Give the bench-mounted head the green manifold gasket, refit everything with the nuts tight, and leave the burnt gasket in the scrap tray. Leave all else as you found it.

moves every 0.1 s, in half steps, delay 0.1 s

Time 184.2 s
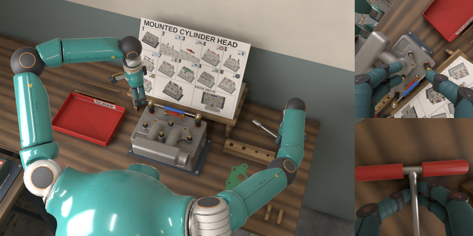C555 R600877484501600500431501428013t500484643i512514645m488514645e575809415 L459804488500600500469500595036t500527646i512474647m488474647e389734464

Rt500485502i500515502m500515502
Rt500494502i500506502m500507502
Rt500506499i500496500m500496500 L501500502
Rt500516496i500489498m500489498
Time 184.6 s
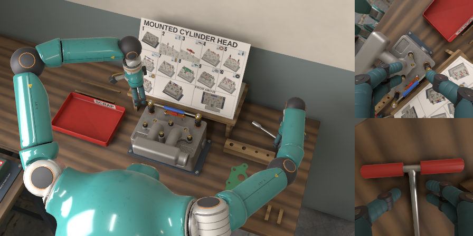C555 R600876484501600500431501428040t500470645i512527646m488527646e575809415 L459804488500600500469500595036t500527646i512474647m488474647e389735464

Rt500520494i500485496m500485496
Rm500487497
Rt500509497i500491498m500491498
Rt500488505i500508504m500508504 Lt500503501i500497501m500497501
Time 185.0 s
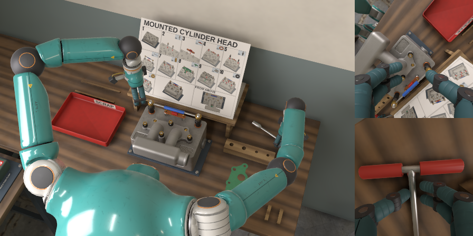C555 R600877484501600500431500428009t500488641i512514643m488514643e574809415 L459804488500600500469500595036t500527646i512474647m488474647e389735464

Rt500484506i500511505m500511505 Lt500514504i500486503m500486503
Rt500484506i500513505m500513505 Lt500531504i500469504m500469503
Rt500488503i500511503m500511503 Lt500538501i500459500m500459500
Ri500509502m500509502 Lt500533497i500465497m500465497
